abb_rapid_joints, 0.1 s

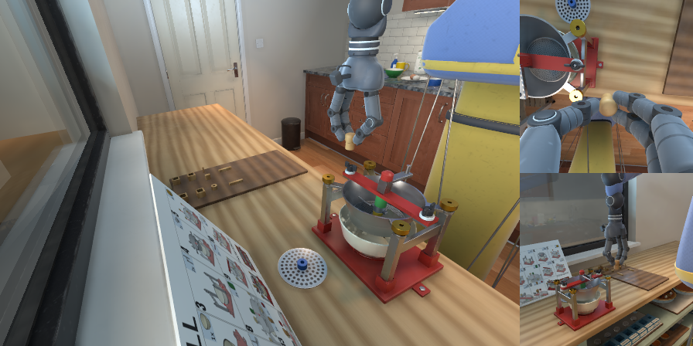R joints 100 33 -111 132 -73 -4 -78, 538 -112 224, 0 -1 -100, -9 -100 1, 17, tips 0 -20 176, 15 18 178, -15 19 177. Torso joints 915. Base. Camera 1030 261 455, -44 -75 -49, -84 54 -6
MoveAbsJ [100.3,32.9,-111.3,131.7,-73.2,-4.1,-78.3], vmax, fine, tool0;
g_MoveTo 16.7;
Set_thumb [0.0,-20.4,175.8];
Set_index [15.2,18.5,177.6];
Set_middle [-15.2,19.2,177.3];
Set_torso [915.1];
Set_base [0.0,0.0,0.0];

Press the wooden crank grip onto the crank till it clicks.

MoveAbsJ [101.1,26.1,-108.6,131.1,-73.6,-1.3,-71.9], vmax, fine, tool0;
g_MoveTo 1.8;
Set_thumb [0.0,-10.6,172.1];
Set_index [15.2,10.3,174.9];
Set_middle [-15.2,12.9,175.1];
